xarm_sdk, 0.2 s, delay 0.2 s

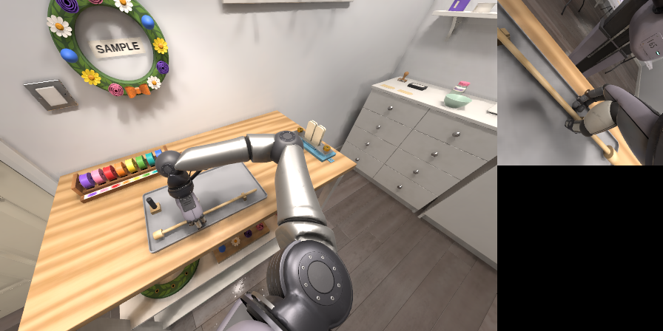R 388 -160 28, 23 -9 -97, -90 36 -24, 23, tips 13 21 105, 20 57 106, 6 58 105, -9 34 55. Base. Head -50 45. Camera 102 -64 517, 45 -54 -71, -77 -64 0
arm.set_servo_cartesian([388.4, -160.1, 28.2, -165.9, 0.1, -111.6])
arm.set_gripper_position(243)
arm.move_thumb(12.5, 21.5, 104.8)
arm.move_index(19.7, 56.8, 105.7)
arm.move_middle(5.5, 57.5, 105.1)
arm.move_ring(-8.8, 33.7, 55.2)
base.move(0.0, 0.0, 0.0)
head.move(-50.5, 45.4)

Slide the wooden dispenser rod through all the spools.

arm.set_gripper_position(56)
arm.move_thumb(12.6, 30.6, 104.8)
arm.move_index(19.7, 47.2, 105.8)
arm.move_middle(5.5, 48.3, 105.6)
arm.move_ring(-8.8, 33.7, 55.3)
